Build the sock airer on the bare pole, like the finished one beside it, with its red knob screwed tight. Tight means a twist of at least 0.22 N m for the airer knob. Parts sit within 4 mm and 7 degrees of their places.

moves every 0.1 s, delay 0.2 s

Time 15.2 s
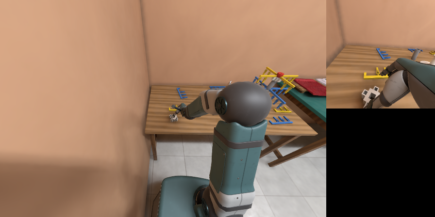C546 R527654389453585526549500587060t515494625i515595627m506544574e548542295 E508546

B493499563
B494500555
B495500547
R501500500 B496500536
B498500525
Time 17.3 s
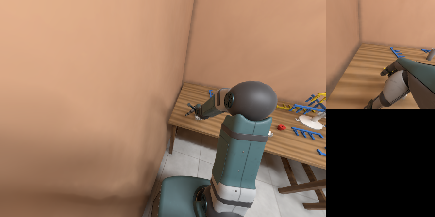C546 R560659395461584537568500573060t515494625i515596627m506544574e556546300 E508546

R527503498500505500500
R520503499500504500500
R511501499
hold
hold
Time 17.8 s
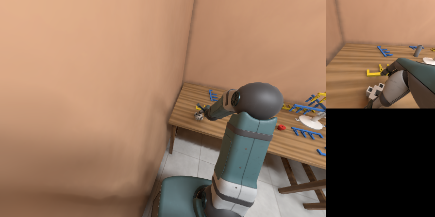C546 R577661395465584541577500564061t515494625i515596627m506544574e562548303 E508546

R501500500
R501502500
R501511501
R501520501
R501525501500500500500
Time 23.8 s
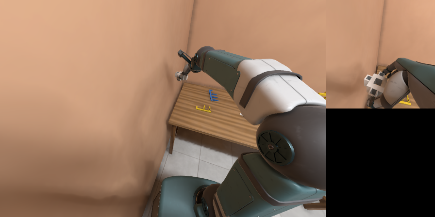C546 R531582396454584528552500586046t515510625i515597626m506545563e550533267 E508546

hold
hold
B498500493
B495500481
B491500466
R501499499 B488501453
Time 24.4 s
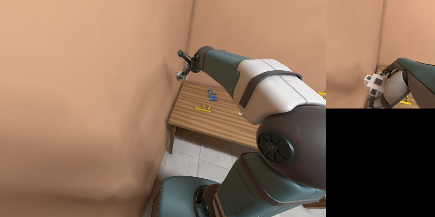C546 R530582396454584528552500586046t515510625i515597626m506545563e550533267 E508546

R501499500 B485501442
R501500500 B483501435
R501500500 B481501430
B480501425
B480501424
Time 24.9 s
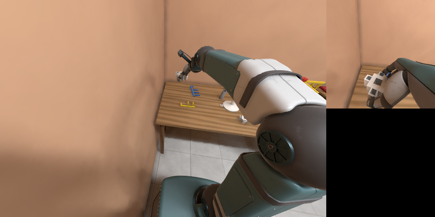C546 R531582396454584528552500586046t515510625i515597626m506545563e549533268 E508546

B480501426
B481501431
B484501439
B487501448
B489501460
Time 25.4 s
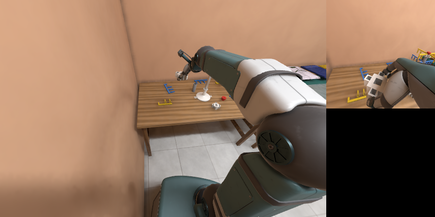C546 R531582396454584528552500586046t515510625i515597626m506545563e549533268 E508546

R500500500 B492500473
R499500499 B497500488
B502500494
R499500501 B509500490
B516500480
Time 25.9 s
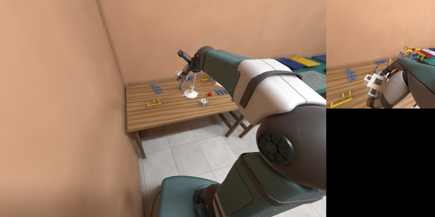C546 R530582396454584528552500586046t515510625i515597626m506545563e550533267 E508546

R501501502 B525500469
R502501501 B532499459
B539498450
B545498443
B550497438
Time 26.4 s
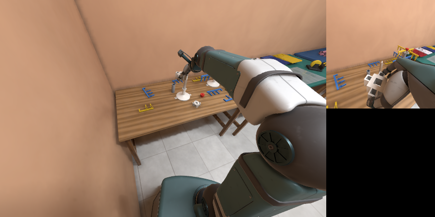C546 R531582396454584528552500586046t515510625i515597626m506545563e549533265 E508546

B554497431
R502500501 B558496426
B562496423
B564495420
B565495419
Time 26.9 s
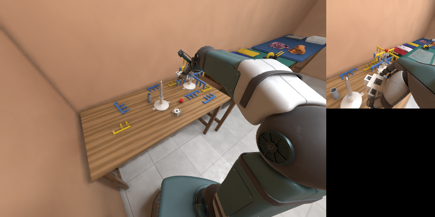C546 R531582396454584528552500586046t515510625i515597626m506545563e549533264 E508546

B565495420
B564495422
Ri500487502 B561495424
B558496428
B554496434
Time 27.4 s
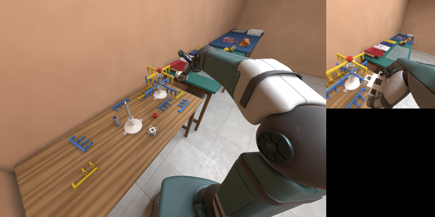C546 R531582396454584528552500586046t515510625i515597626m506545563e549533263 E508546

R500499499 B550497438
B544497445
B538498454
B531498462
R500500499 B524499472
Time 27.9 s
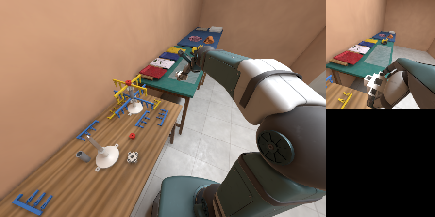C546 R531582396454584528552500586045t515510625i515596626m506545563e549533265 E508546

R499500499 B516499481
B508499490
B504499499
R500499499 B508499510
B517499522
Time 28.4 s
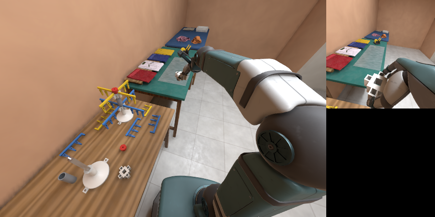C546 R530582396454584528552500586045t515510625i515596626m506545563e550533267 E508546

R500501502 B527500535
R499501501 B536501549
B543502560
R499500501 B548503568
B553503574
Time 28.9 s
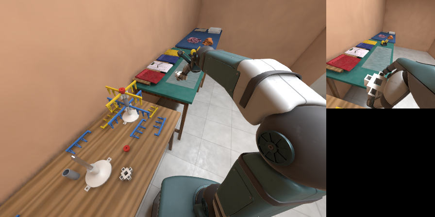C546 R530582396453584528552500586045t515510625i515596626m506545563e550533265 E508546

R499500500 B558504578
R499500500500500500500 B561505583
B562505584
B562505582
B561505580
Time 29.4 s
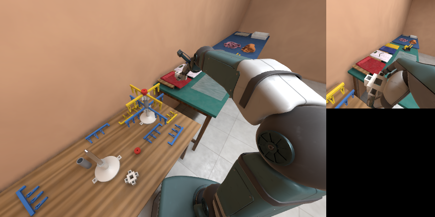C546 R530582396453584528551500586045t515510625i515596626m506545563e550533263 E508546

B558505577
B554505570
B549504562
R500500500 B543504553
B535503544
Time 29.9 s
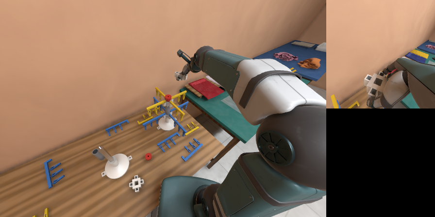C546 R530582396453584528551500586045t515510625i515596626m506545563e550533264 E508546

R500499499 B527502532
R501499498 B518502520
R502499499 B510502510
hold
hold
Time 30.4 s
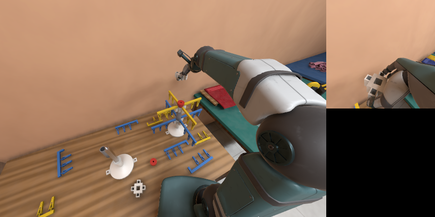C546 R530582396453584528552500586045t515510625i515596626m506545563e550533266 E508546

hold
hold
hold
hold
hold
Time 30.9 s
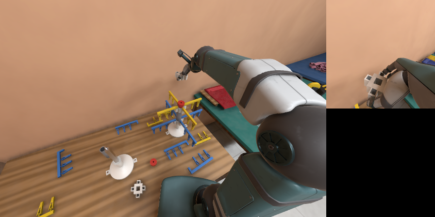C546 R530582396454584528552500586045t515510625i515596626m506545563e550533267 E508546

hold
B500500500
B497500500
B492500500
B490500501
hold
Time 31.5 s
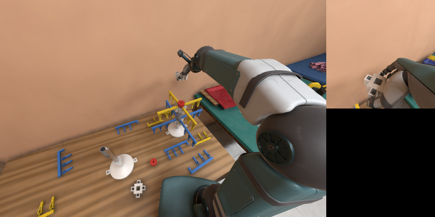C546 R530582396454584528552500586045t515510625i515596626m506545563e550533266 E508546

hold
hold
hold
hold
hold
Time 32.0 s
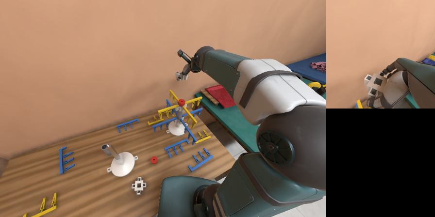C546 R530582396454584528552500586045t515510625i515596626m506545563e550533266 E508546

hold
hold
hold
R487501495500497500500
R472503490500494500500
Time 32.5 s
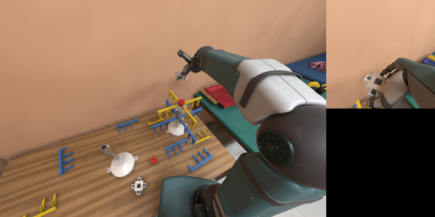C546 R530582396454584528552500586045t515510625i515596626m506545563e550533267 E508546

R460504485500492500500
R453505482500490500500
R447506476500488500500
R443506472500487500500
R443507468500487500500
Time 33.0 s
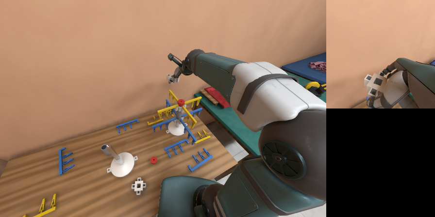C546 R515584390451584523541500591045t515510625i515596626m506545563e549533264 E508546

R443508464499487501500
R445507460499487501500
R447508458500486500500
R449508455500486500500
R451508453499486500500
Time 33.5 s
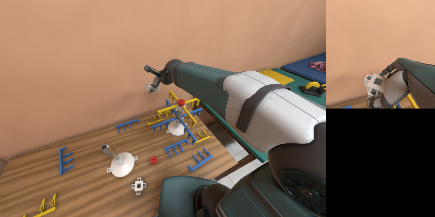C546 R487588372447584510519500598045t515510625i515596626m506545563e549532259 E508546

R454508450499486500500
R457508447500486501500t500518498i501489501
R460508445500485501500
R463508443499485500500
R467509441499485500500
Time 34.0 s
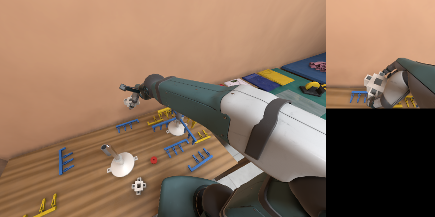C546 R463592347446584496493500600045t515511624i515596626m506545563e552532254 E508546

R471509440499485501500
R476509443499486501500
R480508448499488500500
R485509457499490500500t502515498i499488502
R490512467499492500500
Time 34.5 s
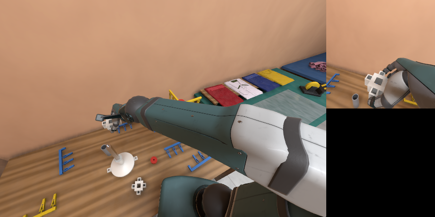C546 R448597317449584482467500595043t514512624i516596626m506545563e557533251 E508546

R494514480
R497514491
R499509497
hold
R500500500
